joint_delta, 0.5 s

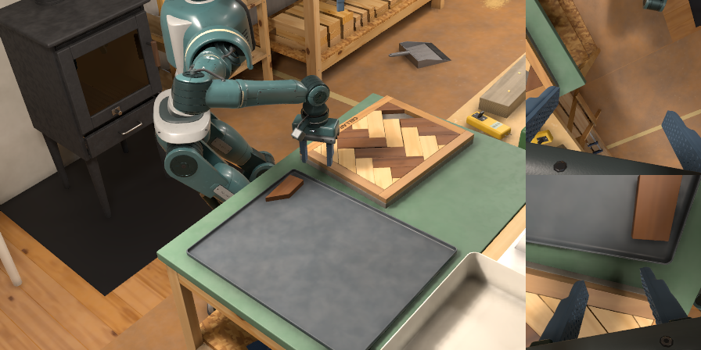R joints 43 115 -53 125 -79 74 132, 266 -459 71, 0 0 -100, -89 45 0, 56. L joints 128 10 -96 78 -53 99 -111, 417 -6 300, 0 0 -100, 0 100 0, 110. Torso joints 327. Base. Camera 46 -1815 1125, 4 78 -62, 99 -12 -9

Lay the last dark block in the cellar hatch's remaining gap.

R542681330553529385510500 L501500500499500501500500 T499 B500500500
